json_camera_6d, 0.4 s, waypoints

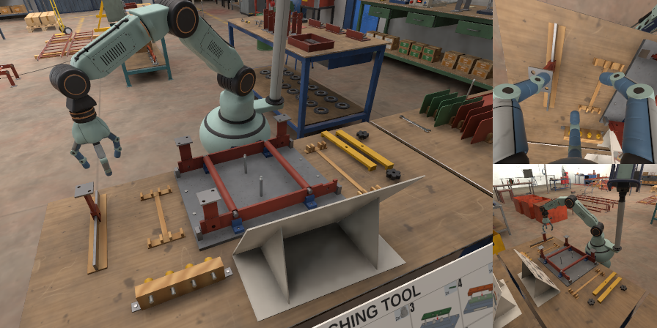R -425 -3 866, 4 80 59, 100 -8 4, 85, tips 0 -51 147, 44 25 147, -44 25 147. Base. Camera 676, -4 -81 -58
{"arm": {"position": [-0.425, -0.003, 0.866], "rotation": [-0.082, -0.589, 0.804, 0.996, -0.081, 0.042], "gripper": 0.085, "thumb": [0.000, -0.051, 0.147], "index": [0.044, 0.025, 0.147], "middle": [-0.044, 0.025, 0.147]}, "base": [0.000, 0.000, 0.000]}

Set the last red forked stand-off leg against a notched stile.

{"arm": {"position": [-0.473, 0.028, 0.841], "rotation": [-0.321, -0.549, 0.772, 0.946, -0.215, 0.241], "gripper": 0.086, "thumb": [0.000, -0.050, 0.146], "index": [0.043, 0.025, 0.147], "middle": [-0.044, 0.025, 0.147]}, "base": [0.000, 0.000, 0.000]}
